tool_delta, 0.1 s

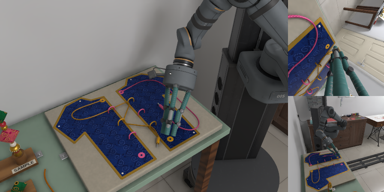R 64 670 573, -23 67 -71, 71 -38 -59, 22. Base. Camera 715, -1 67 74, 100 2 0

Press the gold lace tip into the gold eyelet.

R500500500499500500500 B500500500
